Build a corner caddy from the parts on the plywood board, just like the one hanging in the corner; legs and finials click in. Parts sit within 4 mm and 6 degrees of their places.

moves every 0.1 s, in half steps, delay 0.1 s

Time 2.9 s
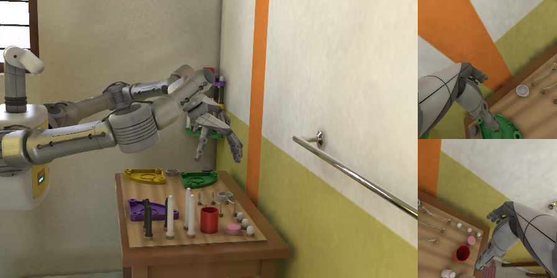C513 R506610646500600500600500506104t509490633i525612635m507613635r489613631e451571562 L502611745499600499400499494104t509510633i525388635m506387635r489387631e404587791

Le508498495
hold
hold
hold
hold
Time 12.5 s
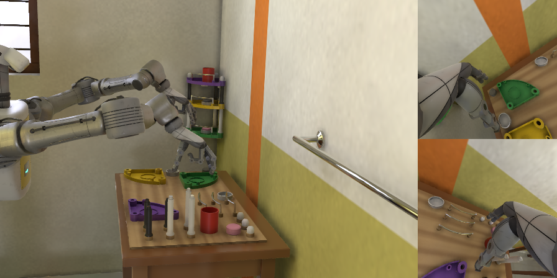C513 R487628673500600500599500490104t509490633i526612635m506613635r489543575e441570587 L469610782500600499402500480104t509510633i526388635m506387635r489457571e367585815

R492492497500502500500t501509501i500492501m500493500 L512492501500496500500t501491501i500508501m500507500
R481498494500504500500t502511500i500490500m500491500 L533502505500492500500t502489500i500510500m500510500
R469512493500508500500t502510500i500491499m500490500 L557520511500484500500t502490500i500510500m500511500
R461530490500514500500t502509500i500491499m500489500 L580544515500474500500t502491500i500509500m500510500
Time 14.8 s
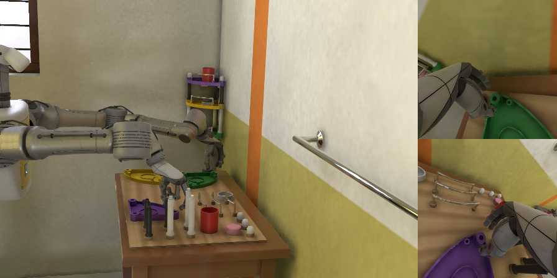C513 R472657669500600500590500456048t513519634i526583635m506582635r489543572e446587593 L507657791500600500433500426047t513480634i525418635m506417635r489457572e401610790

hold
R498498498
hold
R498502498t500501500i500499500m500499500 L498500498t500499500i500501500m500501500
R498516498t501505500i500495500m500495500 L498516498t501496500i500505500m500505500
R500532498t501508500i500492500m500492500 L500532496t501492500i500508500m500508500
R500536498t502510500i500490500m500490500 L502536496t502490500i500510500m500510500
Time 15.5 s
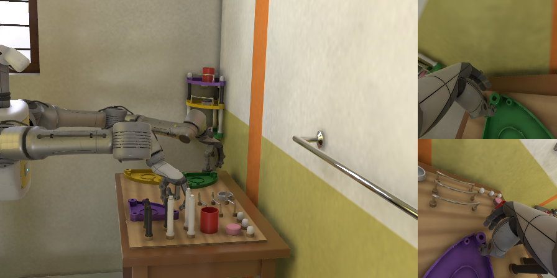C513 R472658669500600500590500456044t514520634i526581635m506581635r489543572e446588593 L507659791500600500433500426044t514479634i525419635m506419635r489457572e401611790

R500532498t502510500i500489500m500490500 L502528496500500498500t502490500i500510500m500511500
R498518496t501509500i500495500m500495500 L498514498t500497500i500501500m501500500
R498508496t499497500i500495500m501495500 L496506498t500495498i500501499m500501499r500500498
Rt500504499i499496499m500497499r500500499 Lt501483494i499507497m500506496r500500497
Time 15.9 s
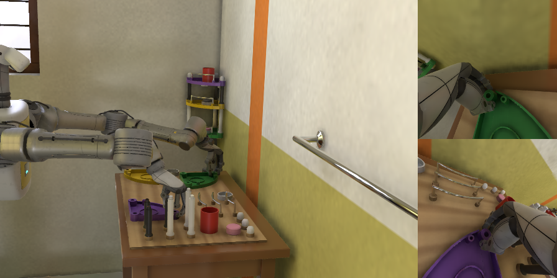C513 R472665669500600500590500457024t515530634i526570636m506570635r489543572e446592594 L508665790500600500433500426025t515471634i526429636m507430635r489457572e401615789

Rt501518494i498490497m500492496r500500497 Lt503472489i498514495m499513494r500500497
Rt503531489i498486495m499488494r500500497 Lt502472490i498514496m499512495r500500497
Rt504533487i498485494m499488494r500500497 Lt502472490i498516496m499513496r500500497
Rt503533487i498484494m499487494r500500497 Lt502472489i498516495r500500497
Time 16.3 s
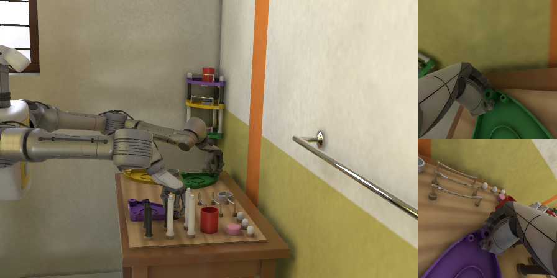C513 R472665669500600500590500457021t515531634i526569635m507567634r489543569e446592594 L508665790500600500433500426021t516467633i526429634m506431633r489457568e401615789

Rt503532488m500487495r500500497 Lt502472489r500500497
R500496500t503531488i497483494r500500497 L498496498t502471489i497516495m500512495r500499497
R498492500t503532488r500501497 L498494498t502471489r500499497
R498486500t503532487r500501497 L498488500t502471489r500499497
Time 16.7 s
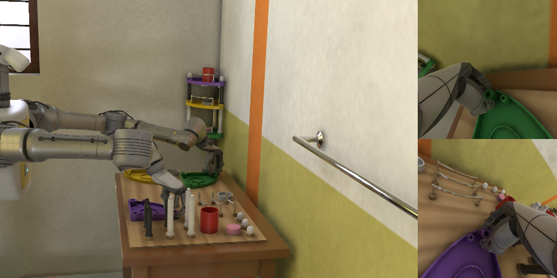C513 R472665669500600500590500456020t515532634i526569635m507567634r489544565e446592594 L508665790500600500433500426021t516467633i526430635m506432634r489456564e401615789

R498478498500498500500t503532487r500501497 L498480498t502471489
R496466500500492500500t503532487e497474492 L498466496500504500500t502471489r500499498
R493454507500482502500t503532487r500501498 L495456490500512500500t502471489
R482448526500468502500t503532487 L490450475498528502500t502471489r499498499e493472515
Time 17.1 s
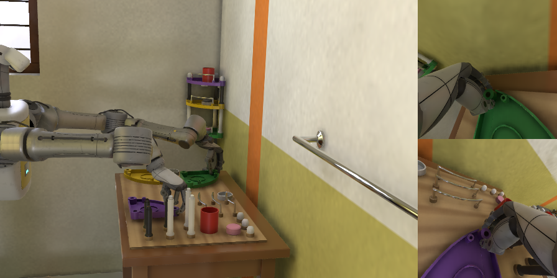C513 R472661669500600500591500459020t515532634i526569635m507567634r489545562e446589593 L508662790500600500432500427021t516467633i525430635m506432634r489455561e401613789

R474454545502454502500t503532487r500502499 L486452457498542502500t502471489e484472522
R471466553502446502500t503532487 L483460447498550502500t502471489e482480522
R473480551500446502500t503531487 L481476446498552502500t501471489e482488520
R472490549500444502500t503531487 L483486445498554502500t501471489
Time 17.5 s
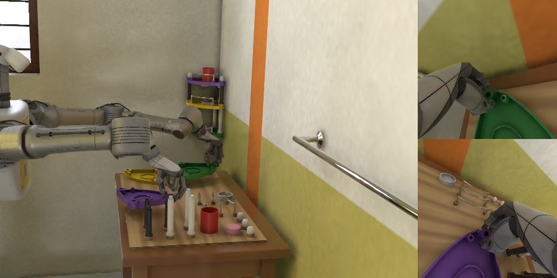C513 R468653677499600500599501487020t515532634i526569635m507567634r489547560e445583592 L505653783500600500415500447021t516467633i525430635m506432634r489453560e397608795

R472494549502444502500t503531487 L485490447498554502500t501471489
R474496545502446504500t503531487 L485492449498554502500t501471489
R476496542502446504500t503532487e500504496 L485494451498552502500t501471489
R476496542502444502500t503531487e498498502 L486496453498552502500t501471489
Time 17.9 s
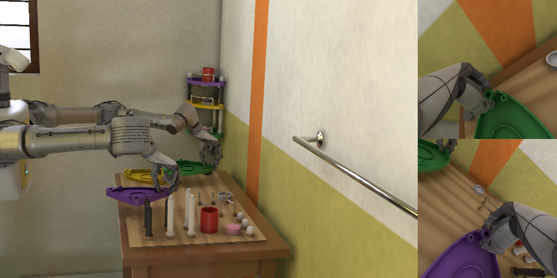C513 R463651687498600499596502526020t516532633i526569635m507567635r489547560e445583593 L502651773498600500402498482021t516467633i525430635m506432634r488453560e394607798

R476496542502444502500t503531487 L486494453498552502500t501471489
R476496540500446502500t503531487 L486494453498554502500t501471489
R478496540500446502500t503531488 L486494453498554502500t501471489
R476496540500444502500t503531488 L486496453500552504500t500471489e519490484
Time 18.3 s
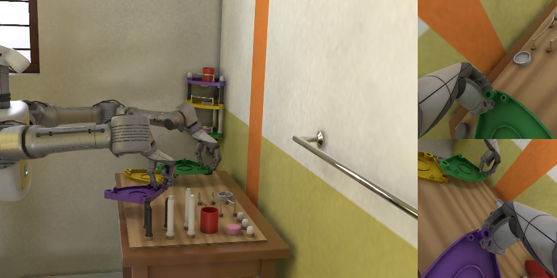C513 R458651696498600498579503561020t516532633i526569635m507567635r489547560e445582593 L500651763497600501402497520021t516467633i525430635m506432634r488453560e393606799

R478496540502444502500t503531488 L486494453500552504500t500471489
R476496540500446502500t503531488 L485494449500554502500t500471488
R476498540500446502500t503531488e503484530 L485496447500554502500t500471488
R476496542500446502500t503531488e502476538 L483496449500552502500t500471488
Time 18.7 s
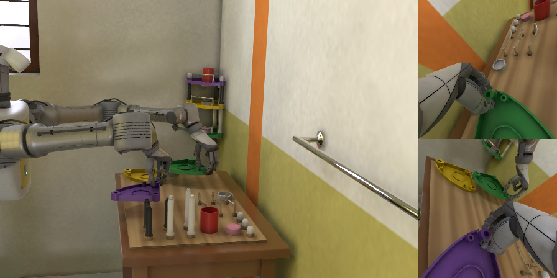C513 R453650705499600496549504587020t515532634i526569635m507567635r489547560e446581597 L497651754497600503417496555021t516467633i525430635m506432634r488453560e395605797

R476496542500446502500t503531488 L483498445500552502500t500472489
R474496543500446502500t503531488 L483506443502552502500t500472489i498517494
R476496542498446500500t503531488 L482514441502550502500t500472489
R474496547498444500500t503531488 L483526449502546502500t500472488
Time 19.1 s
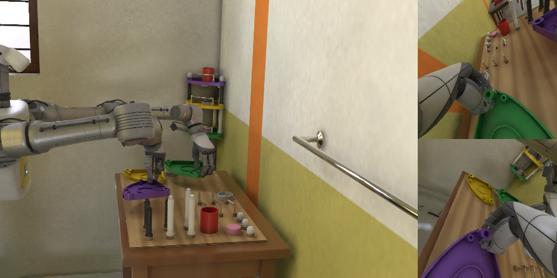C513 R448650714499600495512505599020t515532634i526569635m507567635r489547560e446576605 L494651743498600505443495582021t516467633i525430635m506432634r488453560e400605791

R472498549498446500500t503531488 L486534461502538502500t499471489
R469504551498446500500t503531488 L492538479500524502500t499471489
R469512553500446498500t503531488 L497534490500512502500t499471488
R470526547500450498500t503531488 L498526498t499471488
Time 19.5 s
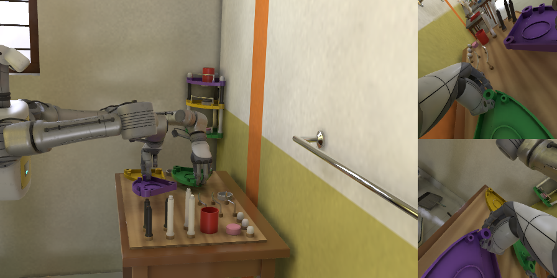C513 R443651724501600494473506596020t515532634i526569635m507567634r489547560e446578618 L492658735498600506467494594021t516468633i525430635m506432634r488453560e405610786

R475536536500458500500t503531488 L498518498t499471488
R486540517498474500500t503531488e498544542 L498512498t499471488
R494536505498488498500t503531488e498530524 L498510496502500500500t499471488
R498526498500496498500t503531488e499516510 L498508496t499471488
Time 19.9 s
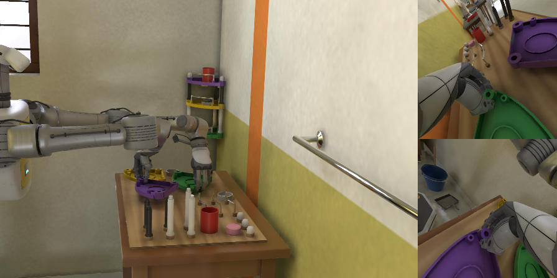C513 R439658733503600495446506584020t515532634i526569635m507567634r489547560e446589630 L492663735498600506469494595021t516468633i525430635m506432634r488453560e405612785

R498520498t503531488 L498506498t499471488
R500512498t503531488 L498502500t499471488
R498512498t503531488 L498500498t499471488
R498508498500500498500t503531488 Lt498471488
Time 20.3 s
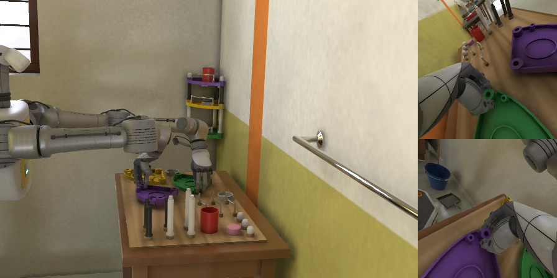C513 R439663733503600495444506583020t515532634i526569635m507567634r489547560e446591631 L492665735498600506469494595021t516468633i525430635m506432634r488453560e405613784

R498506496t503531488 Lt498471489
R500504496t503531488m499488495 L498498498t498471489
Rt503531488 Lt498471489
Rt503531488 Lt498471489
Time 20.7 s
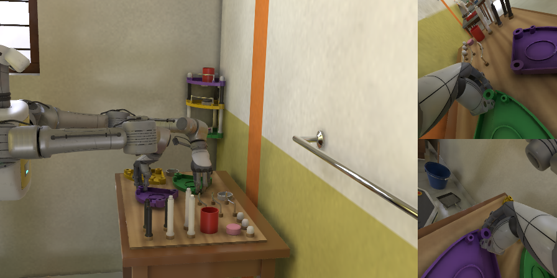C513 R439665733504600495444507583020t515532634i526569635m507567634r489547560e446593631 L492665735498600506469494595021t516468633i525430635m506432634r488453560e405613784

R498498498t503531488 Lt498471489i498516495m501511496
Rt503531488 Lt498471489
Rt503531487 Lt498471489
Rt502524492i498487496m500491496 Lt498478492i498512496m500509496
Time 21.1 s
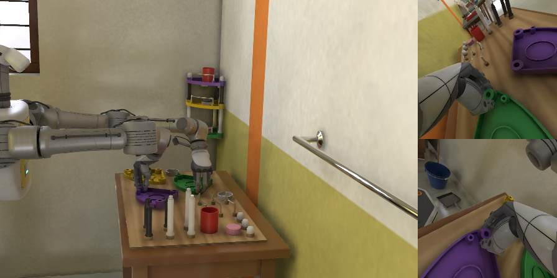C513 R439665733504600495444507583020t515532634i526569635m506567634r489547560e446593631 L492665735498600506469494595021t516468634i526431635m507432634r488453560e405613784

Rt501508498i499495499m500497499 Lt499492498i499504499m500503499
Rt500499500i500501500m500501500 Lt500501500i500499500m499500500
Lm499499500
Ri500501500m500501500 Li500499500m500499500
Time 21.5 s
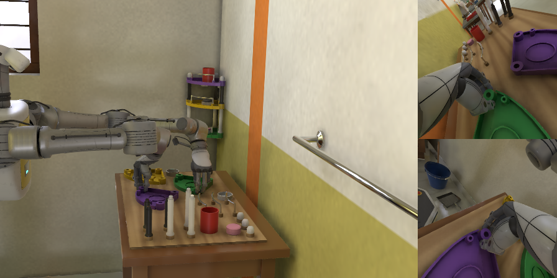C513 R439665733504600495444507583023t515529634i526569635m506567635r489547560e446593631 L492665735498600506469494595023t515470634i526430635m507431634r488453560e405613784

Rt500500499i500501500m500501500 Lt500500499i500499500m500499500
Rt500498500i500503500m500503500 Lt500502500i500497500m500497500
Rt499495500i500507500m500507500r500499503 Lt499507500i499492500m500492500r500501503
Ri499505500r500497507 Lt498510500i499490500m500489500r501503507
Rt500498500r500497507 Lt498511500i500489500m500488501r501503507
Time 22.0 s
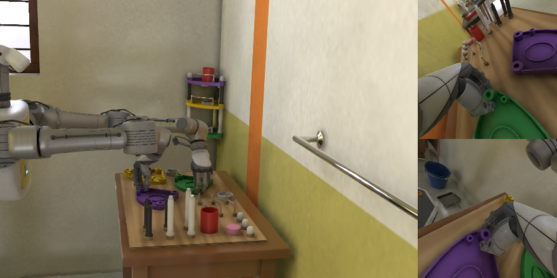C513 R439665733504600494444507583030t515527634i526574635m506572635r489547561e446593631 L492665735498600506469493595031t515473634i526425635m506426634r488453561e405613784

Rm501502500r500498506 Lt498510500i500489500m500489501r500502507
Rr500499504 Lt498510500i500489500m500489500
Rr500500503 Lt498510500i500489500m500490500r500500503
Lt499508500i500492500m500492500
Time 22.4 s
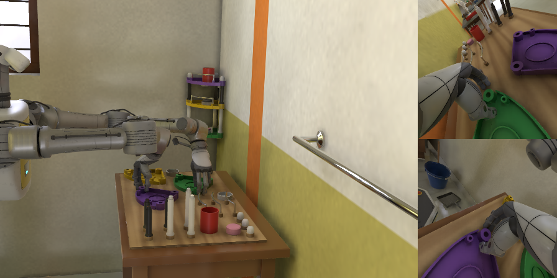C513 R439665733504600494444507583036t514525634i525577635m507576635r489543569e446593631 L492665735498600506469493595060t513487634i526410635m507411635r489457570e405613784

Li500497500
hold
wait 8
R498496498
R498484498
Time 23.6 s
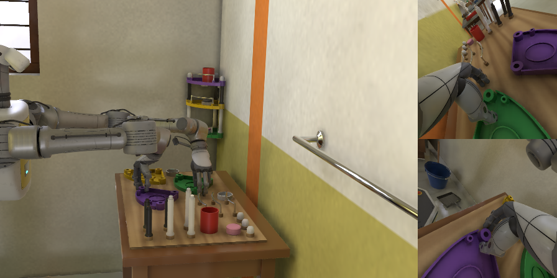C513 R439665733504600494444507583036t514525634i525577635m507576635r489544571e446593631 L492665735498600506469493595075t511494634i526403635m507403635r489457571e405613784

R500468498 L498496498
R500442496502502502500 L498484498
R501418494502506502500e499460486 L500468496500498500500e506482495
R511396485504512504500e500446474 L517452488500492498500e519472484
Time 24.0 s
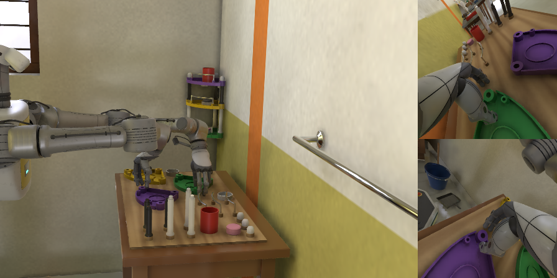C513 R439659733504600495445506583036t514525634i525577635m507576635r489544571e446590630 L492664735498600506469493595075t511494634i526403635m507403635r489457571e405613784

R522382476506518503500e498444458 L540444478498482498500e527470467
R539382462509522505500e498450442 L575450463494464497500e545476444
R553390449511524505500e498458432 L600466454492450497500
R568408435511526505500e497472422 L598488455493454495500
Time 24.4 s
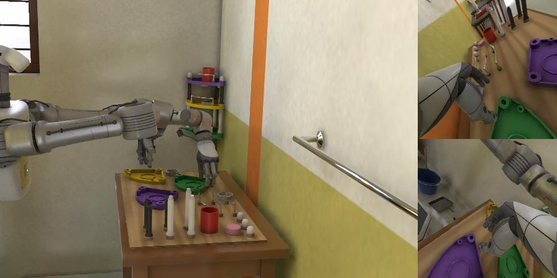C513 R443636728501600499455501589036t514525634i525577635m507576635r489544571e446577621 L500654731498600504456496590075t511494634i526403635m507403635r489457571e410607779

R579424426511528505500e494482418 L581506462497464494500
R585442420511528505500e494496420 L546520478499480494500
R591450417513526505500e493502422 L515524491500492496500
R590458415510524503500 L498520500
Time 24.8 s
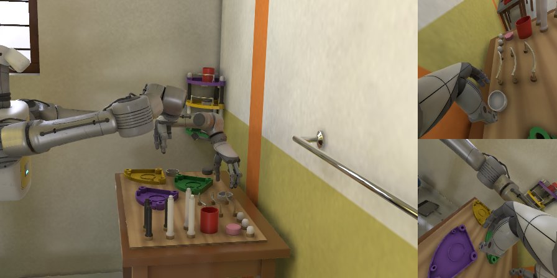C513 R460620714498600507473492596036t514525634i525577635m507576635r489544571e445572603 L517655724499600500435500576075t511494634i526403635m507403635r489457571e418606764

R589462417510522501500
R579470426508518501500
R566480437506514501500
R544494458502510500500e496504484
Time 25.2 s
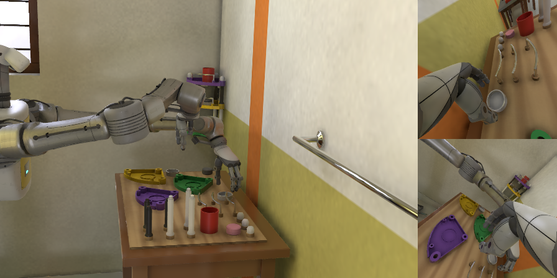C513 R478612698498599516489484598036t514525634i525577635m507576635r489544571e443574589 L518657724500600500434500575075t511494634i526403635m507403635r489457571e417607765

R526504475
R509506491
hold
R498500500
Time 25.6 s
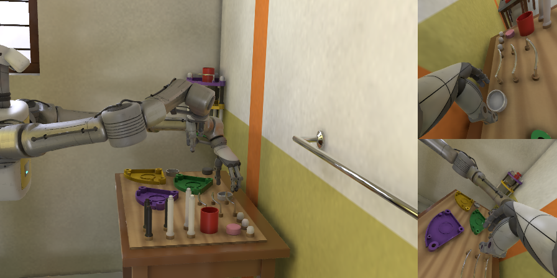C513 R485612692498599517493483598036t514525634i525577635m507576635r489544571e442574586 L518657724500600500434500575075t511494634i526403635m507403635r489457571e417607765

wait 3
L496498500
R496498502 L496498502
hold
L496498500
hold
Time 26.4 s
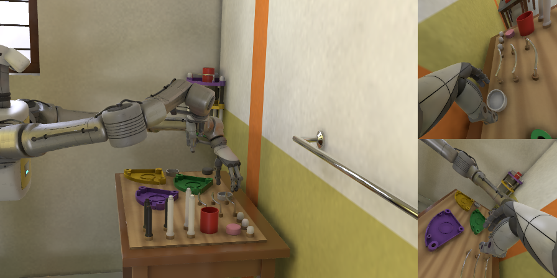C513 R485612692499599517493483598036t514525634i525577635m507576635r489544571e442574586 L518657724500600500434500575075t511494634i526403635m507403635r489457571e417607765

hold
L496516500t501495500i500505500m500503500
L494534501t501492500i500508500m500507500
L494538499t501494500i500506500m500510500
L496528498t501495500i500506500m500505500
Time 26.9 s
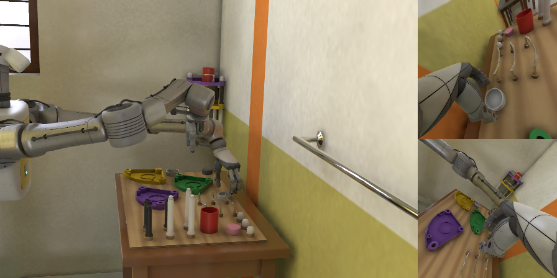C513 R485612692499599517493483598036t514525634i525577635m507576635r489544571e442574586 L517661724500600500434500575067t512490634i526408635m507407635r489457571e417610765

L498516498t501496500i500505500m500505500
L496508500t501496500
Lt500496500
L496498500t501485498i499507499m500507498r500500498
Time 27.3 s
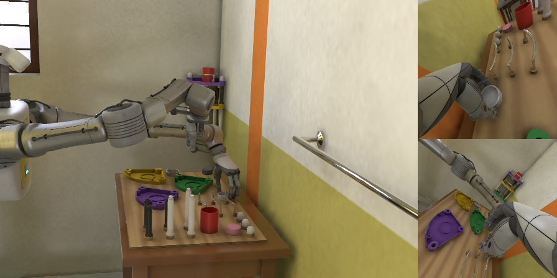C513 R485612692499599517493483598036t514525634i525577635m507576635r489544571e442574586 L517666724500600500434500575054t513485634i526414635m507414635r489457571e417612764

R498498500 Lt502475496i499513499m500512497r500500497
Lt501477496r500500497
Lt501481497i499511499m500510498r500500497
L496494500t500486498i499508499m500507499r500500497
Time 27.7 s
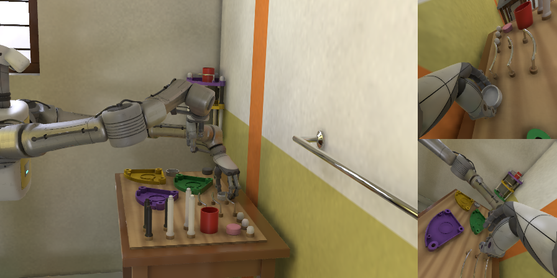C513 R485612692498599517493483598036t514525634i525577635m507576635r489544571e442574586 L517666724500600500434500575050t513482634i526416635m507416635r489457568e417612764

L496488500t500490499i499506499m500505499r500500497
L496482500t500493499i499505499m500504499r500499497
L494472503t500495500i499504500m500503500r500499497
L487460509t500496500i500503500m500502500r500499498
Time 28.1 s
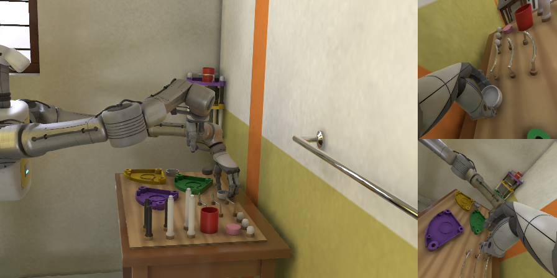C513 R485612692498599517493483598036t514525634i525577635m507576635r489544571e442574586 L517663724500600500434500575052t513484634i526416635m507416635r489456564e417611765

L465450533t500496500i500502500r500499500
L442448562t500497500m500501500r500500502e460480582
L422460586t500497500r500500503e439486602
L413476597r500501503e425494604
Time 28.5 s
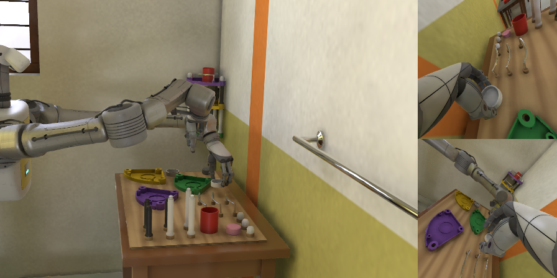C513 R485612692498599517493483598036t514525634i525577635m507576635r489544571e442574586 L509654732501600500434500575053t513485634i526415635m507416635r489455564e412608776

L409490599t500495500e421500596
L411500597t500494500m500502500e422502584
L425520579r500500499e432508563
L443538560t500495499
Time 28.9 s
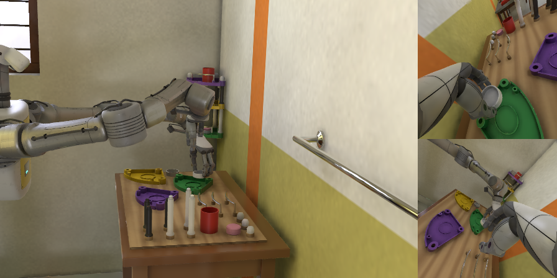C513 R485612692499599517493483598036t514525634i525577635m507576635r489544571e442574586 L491653752501600500434501575052t513484635i526415635m507415636r489456566e394607797

L469544533t500496499
L489536511t500497499r500500501
L496520500t500497500r500500502
hold
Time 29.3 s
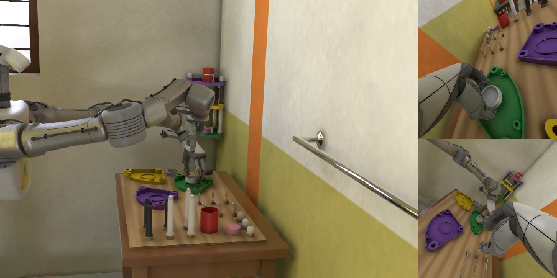C513 R485612692498599517493483598036t514525634i525577635m507576635r489544571e442574587 L486661758500600500434501575053t513484634i526415635m507416636r489456566e387610803

Lt500495500
L498498498
Lr500500499
Lt500496500
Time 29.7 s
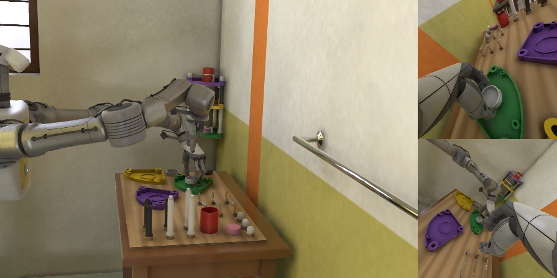C513 R485612692499599517493483598036t514525634i525577635m507576635r489544571e442574587 L486661758500600500434500575053t513484634i526415635m507416636r489456567e387610803

hold
hold
Lm500501500r500500501
Lt500497500
L500496496
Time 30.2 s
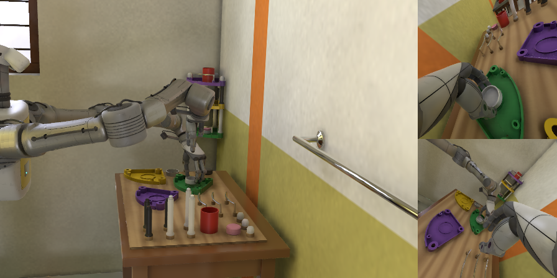C513 R485612692499599517493483598036t514525634i525577635m507576635r489544571e442574587 L486661758500600500434500575053t513484634i526415635m507416636r489456567e387610803

Li500501500m500501499r500500501
hold
Lt500496499i500502500
Lt500494499i499503500m500502500r500500499
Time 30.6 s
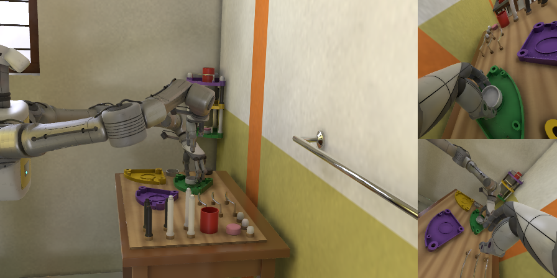C513 R485612692499599517493483598036t514525634i525577635m507576635r489544571e442574587 L486661758500600500434500575053t513485634i526415635m507415635r489456568e387610803

Lt500493499m500503500r500500498
L502498500i499504500r500499497
L504498502t500495499
L504502502t500496500i500503500
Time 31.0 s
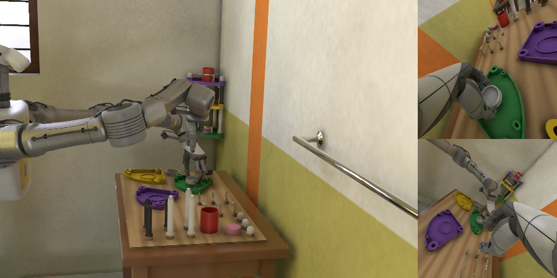C513 R485612692499599517493483598036t514525634i525577635m507576635r489544571e442574587 L486661758500600500434500575052t513484634i526415636m507416636r489455565e387610803

L500508500t500497500m500502500
L498512498i500502500m500501500r500501501
L498510498t500497500i500501500r500501502
L498506500r500501503
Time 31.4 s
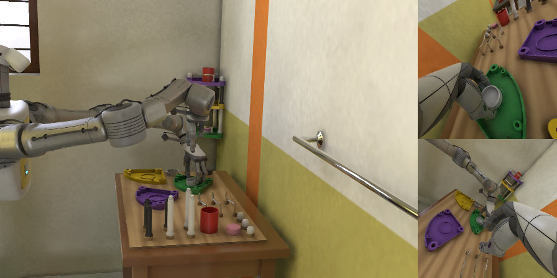C513 R485612692499599517493483598036t514525634i525577635m507576635r489544571e442574587 L487663758500600500434500575053t513485634i526415636m507416636r489456565e388611803

L498504500t500498500
L498502498r500500502
L498500498
L498500498t500497500
hold
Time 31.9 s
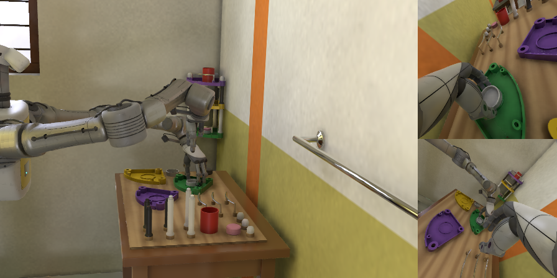C513 R485612692499599517493483598036t514525634i525577635m507576635r489544571e442574587 L487665758500600500434500575053t513485634i526415636m507416636r489456569e387612802

hold
R503490492t499496500i500504500m500505500 Lt500498500i500501500
R510484481t499492500i500508500m500508500 Lt500501500i500501500m500500501
R528494455498498500500t498490500i500510500m500510500 Li500499500m500499500
R544514430496498498500t498490500i500510500m500509501 L498496498t500501500
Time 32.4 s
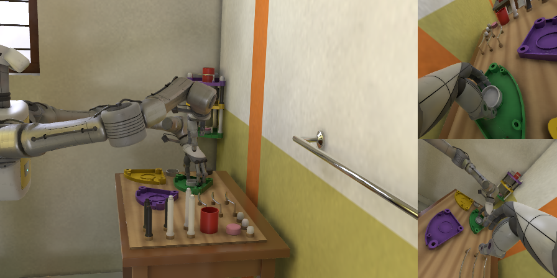C513 R487611690499599516493483598047t513519634i525583635m507583635r489544571e442574586 L487665758500600500434500575054t513486634i526415636m507415636r489456569e387612802

R560532408494496499500t499494500i500506500e503526488 L500486498t500501500i500498500m500498500
R569542397492494499500e503528494 L498470498t500502500i500498500m500498500
R574546392490494499500e509528507 L496446502500494500500t499505500i500495500m500495500
R572550393490492499500e512532517 L495422509500486500500t500503500r500500501
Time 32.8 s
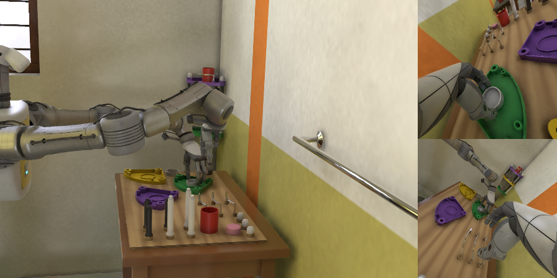C513 R500618670499599512489488599062t512512634i525590635m507590636r489544571e442579582 L487661759500600500434500575058t512487634i526413636m507413636r489456569e387611803

R568558395490492499500e515534527 L492402525500478500500t500501500r500500502
R563572402488494497500e517536535 L490392545500470500500
R556588416488494497500e518542546 L486396566500464500500
R546602431490494497500e521550552 L482406582500460500500
